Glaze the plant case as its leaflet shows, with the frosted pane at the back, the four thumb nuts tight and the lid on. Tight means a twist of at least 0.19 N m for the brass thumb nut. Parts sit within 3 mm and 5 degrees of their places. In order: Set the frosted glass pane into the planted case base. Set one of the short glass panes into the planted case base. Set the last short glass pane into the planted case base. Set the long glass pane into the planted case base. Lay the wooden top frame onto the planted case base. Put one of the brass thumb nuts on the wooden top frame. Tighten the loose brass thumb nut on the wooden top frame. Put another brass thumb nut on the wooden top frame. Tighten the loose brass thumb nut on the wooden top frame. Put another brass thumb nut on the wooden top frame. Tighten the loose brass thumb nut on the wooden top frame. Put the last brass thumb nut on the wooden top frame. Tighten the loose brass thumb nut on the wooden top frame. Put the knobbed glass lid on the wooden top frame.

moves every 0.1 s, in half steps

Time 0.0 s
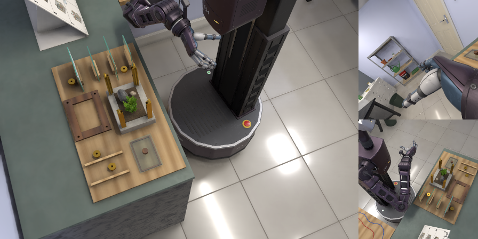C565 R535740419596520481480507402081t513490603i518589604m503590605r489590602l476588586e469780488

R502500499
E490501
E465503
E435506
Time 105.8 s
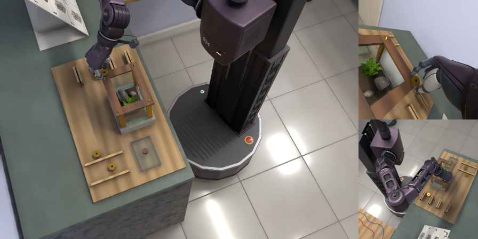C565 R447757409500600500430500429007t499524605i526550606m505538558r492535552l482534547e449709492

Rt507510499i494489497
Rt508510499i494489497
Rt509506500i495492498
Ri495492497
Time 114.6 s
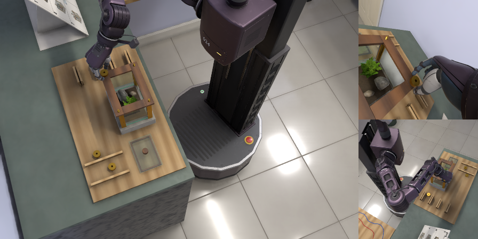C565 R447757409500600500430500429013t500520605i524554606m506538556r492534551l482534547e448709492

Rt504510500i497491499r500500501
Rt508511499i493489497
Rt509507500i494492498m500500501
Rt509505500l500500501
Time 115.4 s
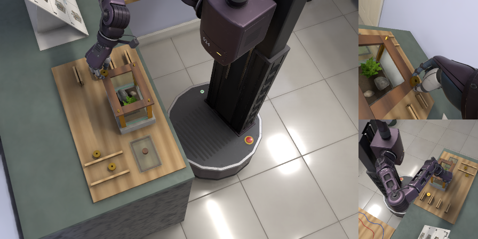C565 R447757409500600500430500429007t504524605i520550606m506538558r492533553l482534548e449710492

Rt511508498i495492497
Rt510510497i496491497
Ri498491497
Rt504500499i498501500
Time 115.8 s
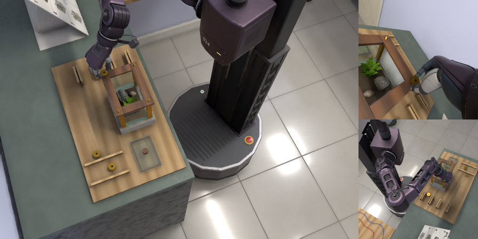C565 R447757409500600500430500429011t511521605i513552606m506538558r492533553l482534548e449710492

Rt503497500i499504500
Rt502496500i499505500
Rt498497500i501504500
Rt491499500i507501500
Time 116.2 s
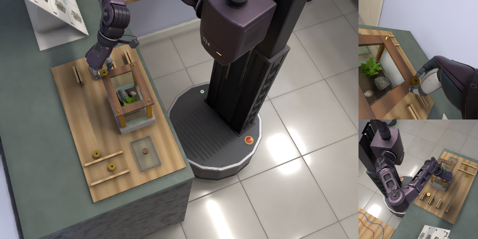C565 R447757409500600500430500429017t513518605i513557606m506538558r492533553l482534548e449709492

Rt486503500i512497500
Rt486507500i513493500
Rt492508500i507493500
Rt501510500i500491499
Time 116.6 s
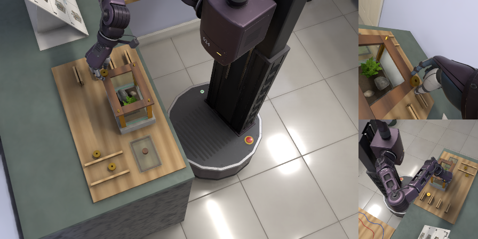C565 R447757409500600500430500429010t497522605i527552606m506538558r492533553l482534548e449709492

Rt508511499i495489497
Rt509511499i494489497
Rt509506500i495493498
Ri495493497
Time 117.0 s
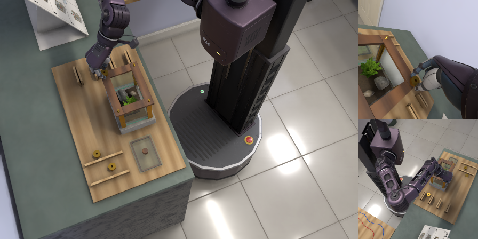C565 R447757409500600500430500429002t501528605i525547606m506538558r492533553l482534548e448710492

Rt509505499i494494497
Rt510505498i494494496
Rt511506498i494493497
Rt511508498i494493497
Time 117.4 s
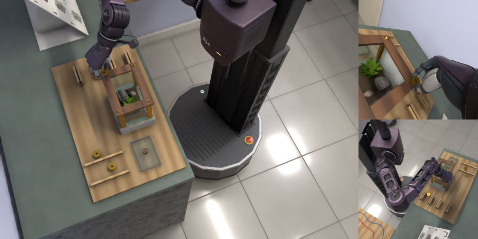C565 R447757409500600500430500429008t504524605i520550605m506538558r492533553l482534548e448710492

Rt511509497i495492497
hold
Rt508511497
Rt503499500i498503500
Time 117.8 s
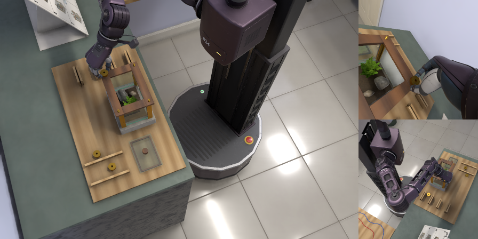C565 R447757409500600500430500429011t511521605i514552605m506538558r492533553l482534548e448710492

Rt503496500i499506500
Rt501496500
Rt495498500i505503500
Rt488502500i511498500
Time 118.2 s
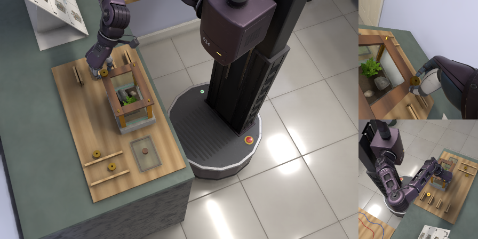C565 R447757409500600500430500429018t512517605i514558606m506538558r492533553l482534548e449709492

Rt485506500i513494500
Rt489508500i509492500
Rt497509500i503492500
Rt505510499i496490498
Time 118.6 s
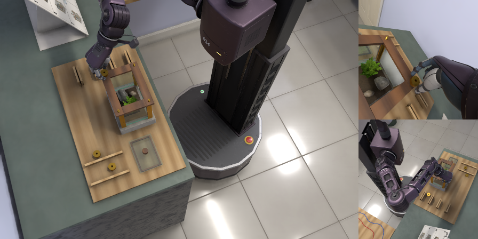C565 R447757409500600500430500429007t498524605i527550606m506538558r492533553l482534548e449709492

Rt509511499i494489497
Rt509506500i494492498
Rt509505500
Rt509505499i495493497
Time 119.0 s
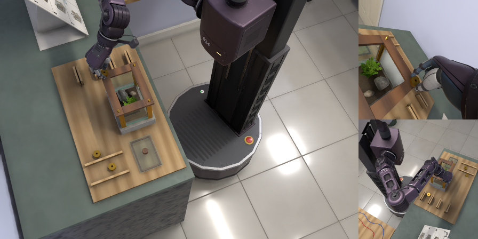C565 R447757409500600500430500429003t501527605i524548606m506538558r492533553l482534548e448709492

Rt510506498i495493496
Rt510507498i494493496
Rt511507498i494493496
Rt511509498i494492497
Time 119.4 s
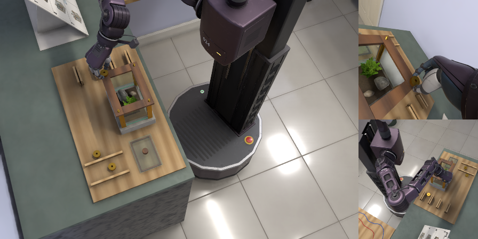C565 R447757409500600500430500429009t505523605i519551606m506538558r492533553l482534548e448710492

Rt511510498
Ri498491497
Rt504500500i498501500
Rt503497499i499504500
